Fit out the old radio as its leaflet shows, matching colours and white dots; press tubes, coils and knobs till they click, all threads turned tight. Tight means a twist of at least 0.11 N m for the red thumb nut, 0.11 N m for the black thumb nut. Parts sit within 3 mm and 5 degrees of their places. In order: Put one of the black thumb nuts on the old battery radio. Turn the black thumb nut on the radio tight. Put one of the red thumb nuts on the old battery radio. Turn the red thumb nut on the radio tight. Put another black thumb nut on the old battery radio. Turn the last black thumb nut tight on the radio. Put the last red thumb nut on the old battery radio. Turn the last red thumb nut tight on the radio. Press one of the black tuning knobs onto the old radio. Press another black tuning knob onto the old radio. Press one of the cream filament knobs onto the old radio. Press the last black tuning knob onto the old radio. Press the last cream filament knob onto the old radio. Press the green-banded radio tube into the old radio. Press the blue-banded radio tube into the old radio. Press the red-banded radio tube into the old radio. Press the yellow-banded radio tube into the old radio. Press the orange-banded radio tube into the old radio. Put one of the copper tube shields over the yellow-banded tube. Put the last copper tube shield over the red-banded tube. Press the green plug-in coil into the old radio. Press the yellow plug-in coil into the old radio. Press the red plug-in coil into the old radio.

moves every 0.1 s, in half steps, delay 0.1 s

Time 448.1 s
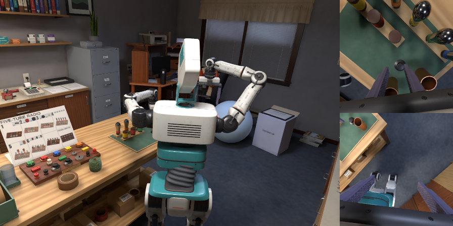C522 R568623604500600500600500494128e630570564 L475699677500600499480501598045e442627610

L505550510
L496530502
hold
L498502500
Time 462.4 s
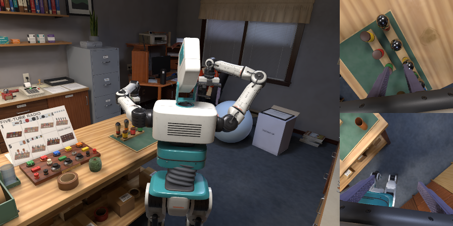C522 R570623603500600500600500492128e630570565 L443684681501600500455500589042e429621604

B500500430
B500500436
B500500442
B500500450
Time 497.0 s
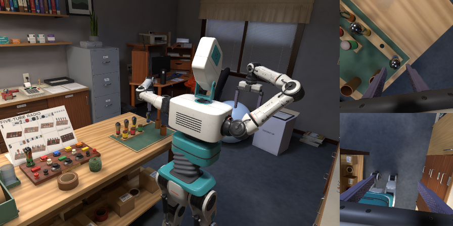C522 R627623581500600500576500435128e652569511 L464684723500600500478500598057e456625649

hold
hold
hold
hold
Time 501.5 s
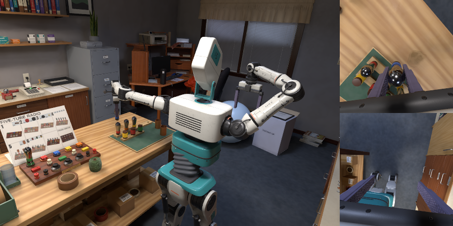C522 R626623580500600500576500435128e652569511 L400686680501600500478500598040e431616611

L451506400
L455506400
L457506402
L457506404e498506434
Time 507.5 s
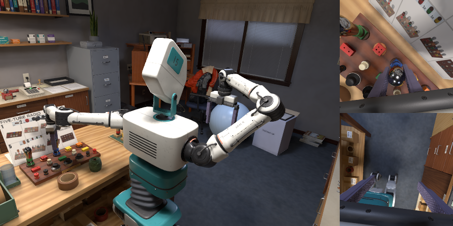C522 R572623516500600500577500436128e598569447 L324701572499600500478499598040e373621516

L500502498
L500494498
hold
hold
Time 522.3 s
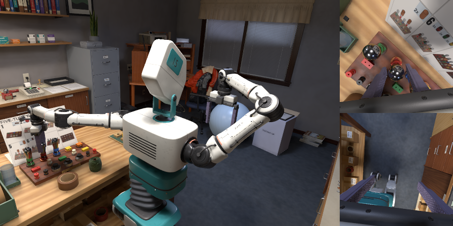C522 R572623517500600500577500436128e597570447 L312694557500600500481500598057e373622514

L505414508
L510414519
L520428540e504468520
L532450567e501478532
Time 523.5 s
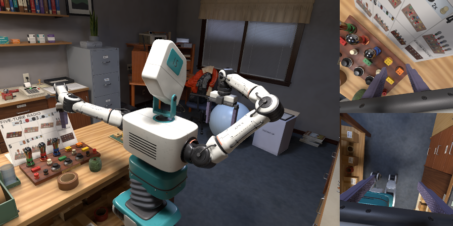C522 R572623517500600500577500436128e597570447 L334674601500600500481500598057e375610537

L566512586
L570514582
L575514577500498502500
L579512573
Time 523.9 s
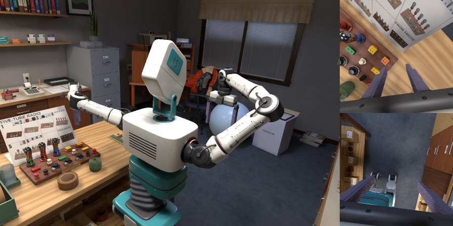C522 R572623517500600500577500436128e597570447 L349677619500600500480500598057e378611549

L585512569502500500500e514520543
L586514564
L590512560
L593512554
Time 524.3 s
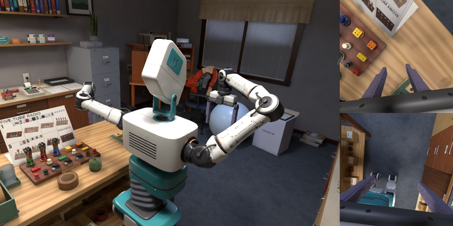C522 R571623517500600500577500436128e597570447 L368679634500600500480500598057e382614559

L597512551
L595514550
L593514550
L593512550
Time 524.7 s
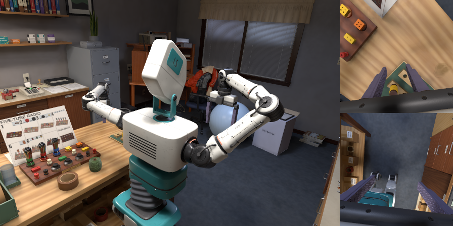C522 R572623517500600500577500436128e597570447 L389682645500600500480500598057e387619569

L580510543
L561508533
L538504521
hold
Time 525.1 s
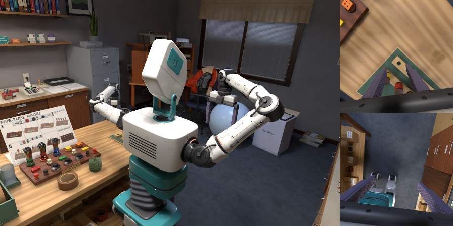C522 R572623517500600500577500436128e597570447 L405684654500600500480500598057e395626579

L502500502
hold
hold
B504500500
B515500500
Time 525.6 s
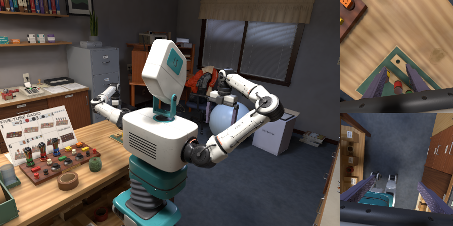C522 R572623517500600500577500436128e597570447 L406684654500600500480500598057e397626580

B529500499
B542500499
B551500499
B556500499
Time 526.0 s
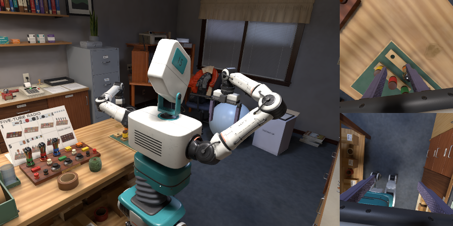C522 R579623525500600500576500436128e605570456 L413684663500600501480499598057e404626589

B557500499
B553500499
B545500499
B533500500
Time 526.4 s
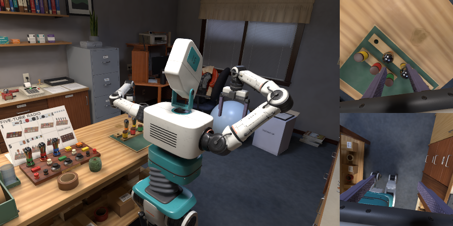C522 R595623544500600500576500435128e620570475 L430684683500600500480500598057e420626608

B519500500
hold
hold
hold
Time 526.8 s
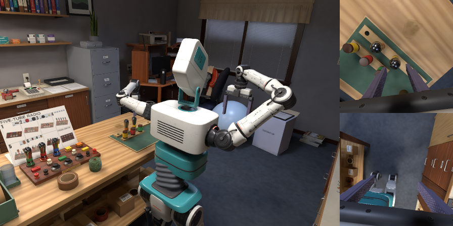C522 R602623552499600500576500435128e627570482 L436684690500600500480500598057e427627616

hold
hold
hold
hold
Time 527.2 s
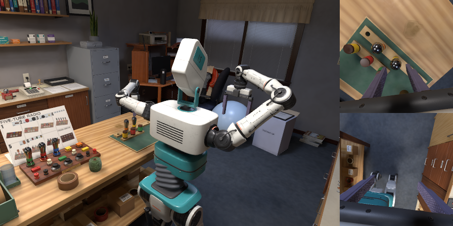C522 R601623551500600500576500435128e626570482 L436684690500600500480500598057e426626615

L500520498
L500542496
L498554498
L498556500
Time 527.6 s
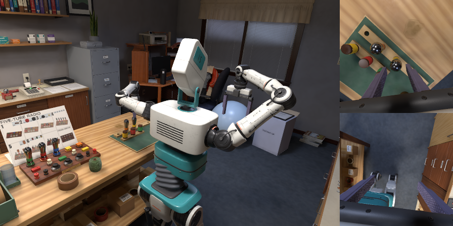C522 R601623551500600500576500435128e626570482 L436689689500600500481500598057e426626615

L500558500
L500558500
L500548500
L500538500
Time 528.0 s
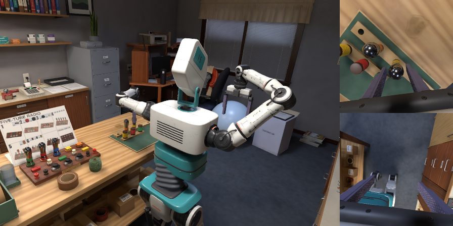C522 R601623551500600500576500435128e627570482 L436702689500600500480500598057e426628615

L500520500
L500506500
L500500500
hold
hold
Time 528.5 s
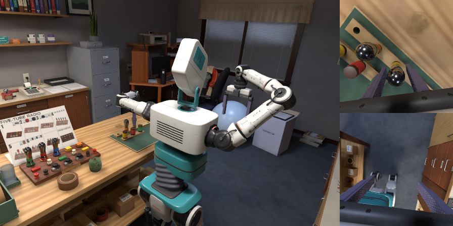C522 R601623551500600500576500435128e627570482 L436707689500600500480500598057e426629615

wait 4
L500500498500500500460
L500500498500500500460
L500500500500500500460
hold
hold
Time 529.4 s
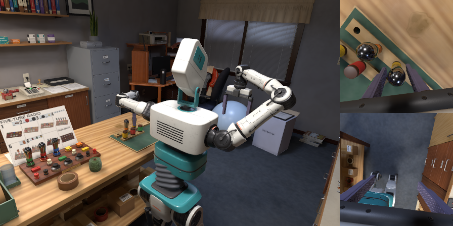C522 R601623551500600500576500435128e626570482 L435707689500600500480500598057e426629615

L500500500500500500460
hold
hold
L500484500
L500458500
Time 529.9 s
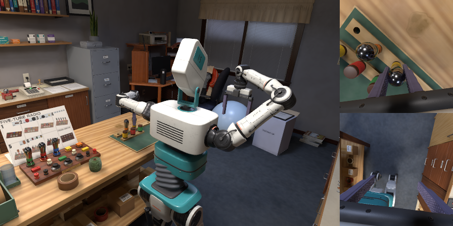C522 R601623551500600500576500435128e626570482 L436707689500600500480500598040e426629615

L500432500
L498416500
L498410496
L495410492
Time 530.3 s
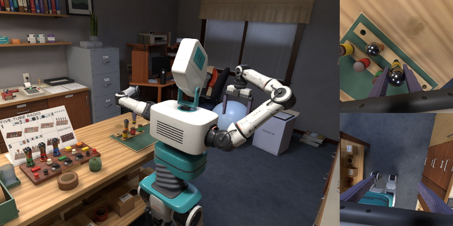C522 R601623551500600500576500435128e626570482 L435693689500600501480499598040e425627614

L482416482
L464428463
L447450447
L433478432e447454431
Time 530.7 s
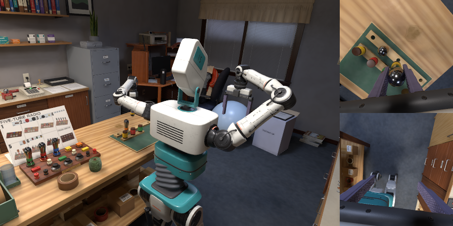C522 R601623551500600500576500435128e626570482 L431675685500600501480499598040e422623611

L427500422e446456415
L424508419
L424512419
L424512421
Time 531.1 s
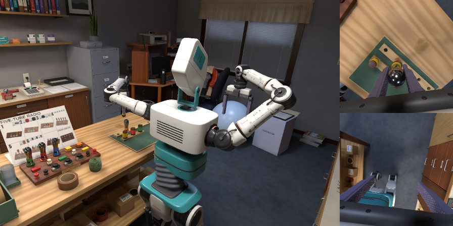C522 R601623551500600500576500435128e627570482 L415673668500600501481499598040e411613593

L424510421
L422510421e481492427
L422512421e486498431
L424512421e490498435
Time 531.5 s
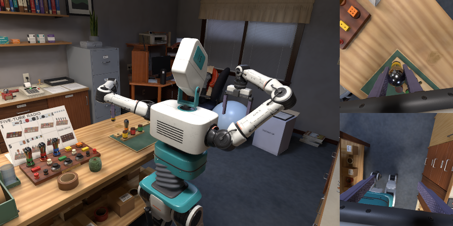C522 R601623551500600500576500435128e627570482 L398676651500600501480499598040e405609575

L424510421e492500438
L424510421e495504442
L422512421
L422512421
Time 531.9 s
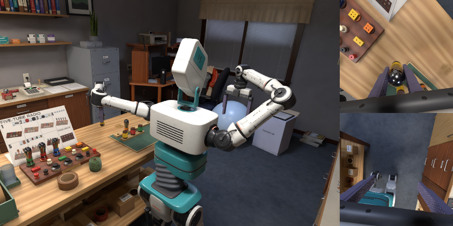C522 R601623551500600500576500435128e626570482 L382678633500600501480499598040e403609561

L424512421
L424512421
L422510421e499518470
L422510421
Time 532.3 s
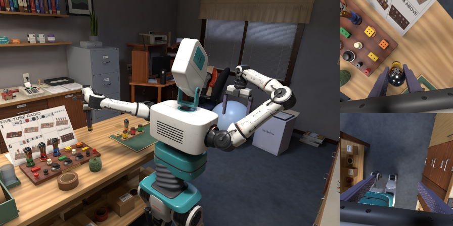C522 R601623551500600500576500435128e626570482 L365681616500600501480499598040e403610551

L424512421
L424512421
L429518426
L436532434
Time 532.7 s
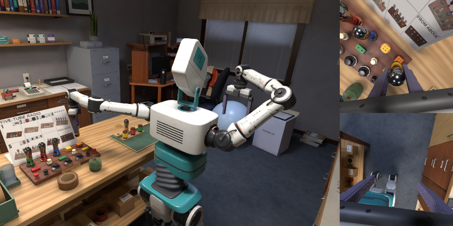C522 R601623551500600500576500435128e627570482 L348684598501600501480499598040e403614547

L454544454
L476548478
L491538495
hold
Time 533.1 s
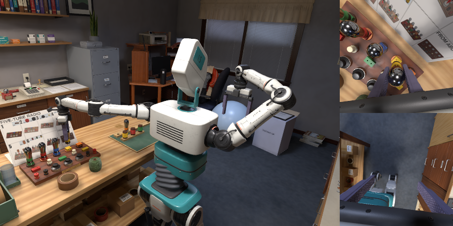C522 R601623551500600500576500435128e627570482 L337693587500600501480500598040e402620549

L500502502
hold
hold
L500508502
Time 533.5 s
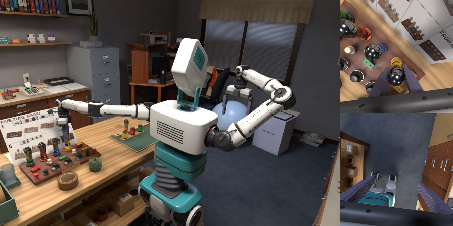C522 R601623551500600500576500435128e626570482 L337695587500600500480500598040e402621550

L500516502
L500516502
L500514500
L500512500
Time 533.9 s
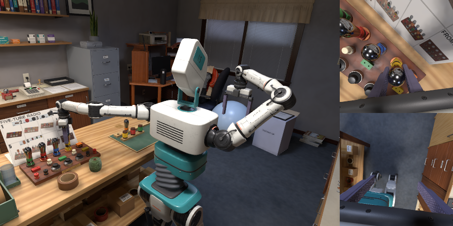C522 R601623551500600500576500435128e626570482 L337698588500600500480500598040e402623550

L500510500
L500506500
hold
hold
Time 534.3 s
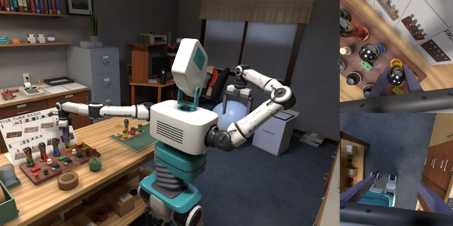C522 R601623551500600500576500435128e626570482 L337700588500600500480500598040e402624550

L500508500
L500516500
L500522500
L500530500
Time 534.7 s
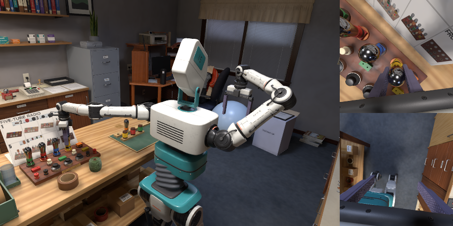C522 R601623551500600500576500435128e626570482 L337701588499600500480499598040e402625550

L500532500498500498500
L500530500
L500520500
L500512500
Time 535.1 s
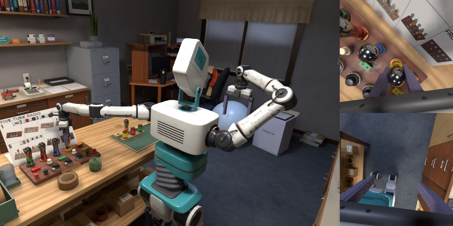C522 R602624551499600500576501435128e627570482 L337701588499600500480500598040e402625551

L500510500500500498500
hold
hold
L500502500
L500494498
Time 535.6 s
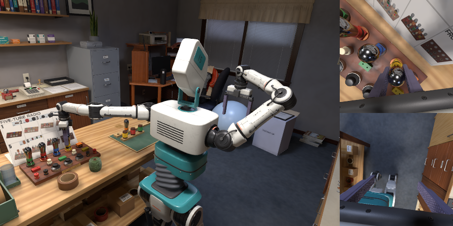C522 R601623551500600500576500435128e626570482 L337701588499600500480500598040e402625551

hold
L500492498
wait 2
L500492498500500500517
hold
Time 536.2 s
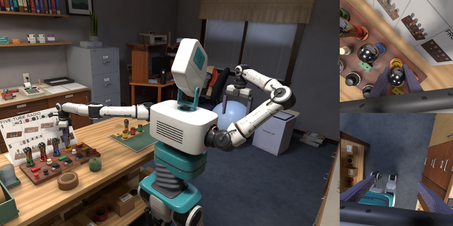C522 R601623551500600500576500435128e626570482 L337701588500600500480500598040e402624550

hold
hold
hold
L500504502
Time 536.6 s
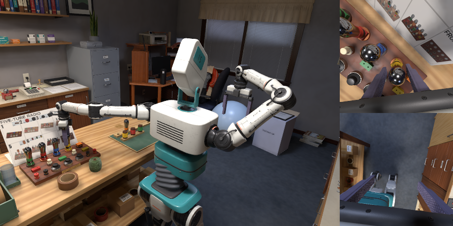C522 R601623551500600500576500435128e626570482 L337700587500600500480500598057e402624550

L500488502
L500460500
L502434500
L502420500
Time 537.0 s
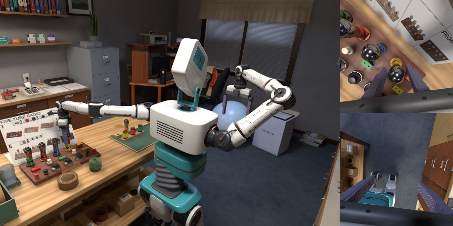C522 R601623551500600500576500435128e626570482 L337696588500600500480500598057e402622550

L505416506
L515416515e502462504
L533428531
L553452551
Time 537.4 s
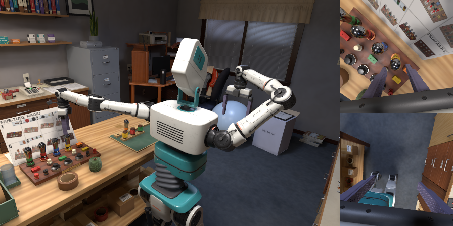C522 R601623551500600500576500435128e626570482 L339678589500600500480500598057e403612550

L568480564
L575504571500500498500
L577516575
L577520575
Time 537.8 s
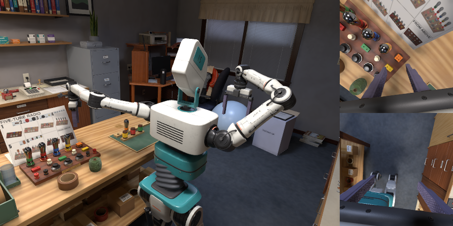C522 R601623551500600500576500435128e626570482 L353672602500600500480500598057e405607548

L579520573e497504514
L579520575e496504524
L577520575e495506535
L577518573
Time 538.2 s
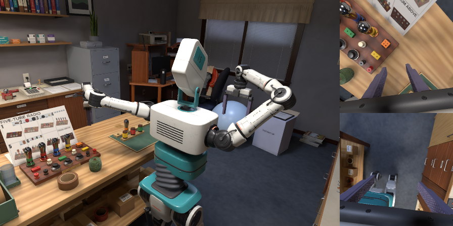C522 R601623551500600500576500435128e626570482 L370676619500600500480500598057e404607552

L577518575
L577518573
L577520573
L575518571e503510558
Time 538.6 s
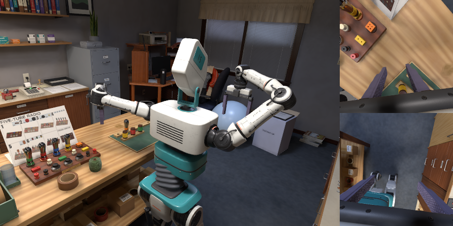C522 R601623551500600500576500435128e626570482 L387680635500600500480500598057e404607562

L564516560e505512550
L548512546e504514540
L529508529e502510526
L511502513e501504512
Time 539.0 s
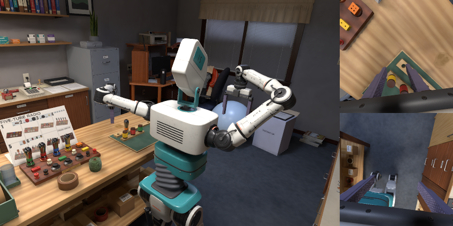C522 R601623551500600500576500435128e626570482 L401684648500600500480500598057e405609574

Le500500502
hold
hold
B504500500
